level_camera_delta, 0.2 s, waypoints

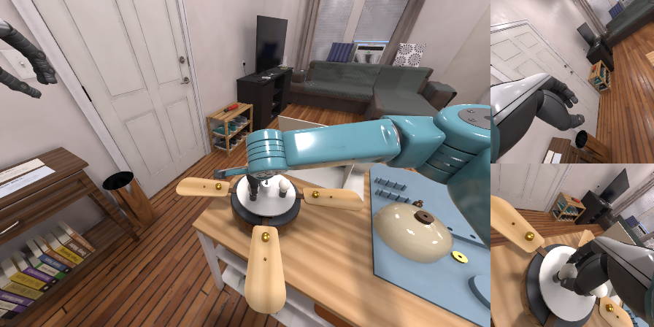R 26 357 331, -1 100 0, 7 0 100, 23, tips 14 27 124, 22 66 126, 3 63 124. L -388 76 333, -1 94 34, 5 34 -94, 26, tips 15 -26 124, 21 -68 125, 5 -68 125. Base. Head 0 39. Camera 543, 0 63 78, 100 0 0

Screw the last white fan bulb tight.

R500500500500499500484t510541480i497469486m502489495 L500501500499500500499t500500500i500499500m500501500 B500500500 E496505
